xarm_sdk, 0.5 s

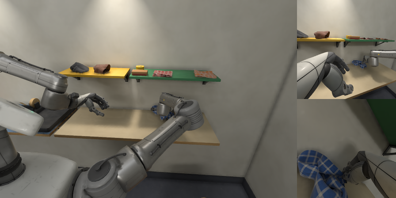R 836 -484 53, 50 -22 -83, 76 -33 55, 0, tips 19 50 133, 26 57 136, 6 48 132, -12 51 132. L 471 -106 242, 17 -65 -74, -97 2 -24, 42, tips 14 -22 134, 25 -80 136, 6 -80 135, -11 -80 131. Base. Camera -194 -364 622, 91 4 -42, 5 -100 2
right.set_servo_cartesian([836.1, -484.5, 53.0, 146.5, 0.3, 66.4])
right.set_gripper_position(0)
right.move_thumb(18.6, 50.3, 133.4)
right.move_index(26.4, 56.6, 136.4)
right.move_middle(5.7, 48.2, 131.6)
right.move_ring(-11.7, 51.4, 131.8)
left.set_servo_cartesian([471.1, -105.6, 242.1, -162.1, -38.7, -102.5])
left.set_gripper_position(346)
left.move_thumb(13.8, -21.6, 133.8)
left.move_index(24.5, -80.1, 135.7)
left.move_middle(6.1, -79.9, 135.5)
left.move_ring(-11.4, -80.1, 131.2)
base.move(0.0, 0.0, 0.0)

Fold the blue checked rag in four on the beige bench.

right.set_servo_cartesian([820.8, -474.1, 82.3, 150.2, 0.2, 66.3])
right.move_thumb(22.4, 82.6, 115.6)
right.move_index(19.5, 33.0, 125.0)
right.move_middle(5.4, 44.4, 129.2)
right.move_ring(-11.7, 51.3, 131.8)
left.set_servo_cartesian([470.9, -105.5, 242.1, -162.2, -38.7, -102.5])
left.set_gripper_position(348)
left.move_thumb(13.7, -21.5, 133.8)
left.move_index(24.4, -80.4, 136.0)
left.move_middle(6.0, -80.0, 135.5)
left.move_ring(-11.4, -80.0, 130.9)
base.move(-0.1, 0.0, 0.0)
